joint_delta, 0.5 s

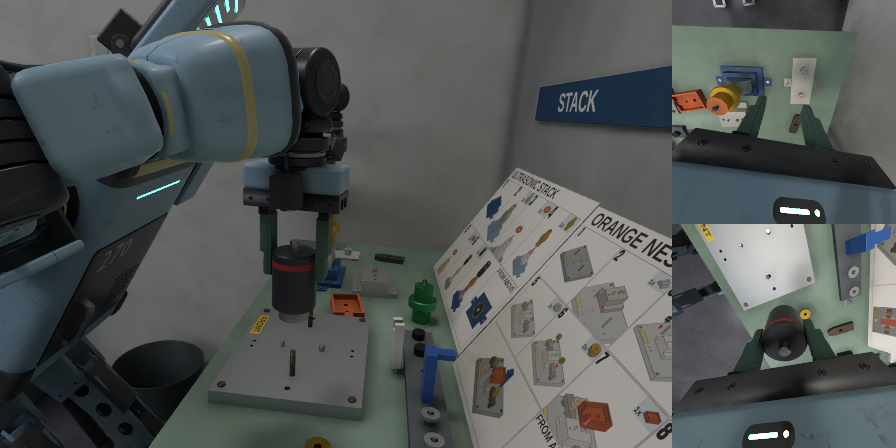R joints 146 53 -93 113 -69 100 -16, 441 -249 211, 1 0 -100, 98 -21 1, 53. L joints -1 119 46 109 117 -93 22, 439 366 215, -1 0 -100, 27 96 -1, 48. Torso joints 370. Base. Camera 500 -738 393, -3 97 -25, 100 4 5

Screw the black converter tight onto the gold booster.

R504330531447539480420490 L501499500500500499500500
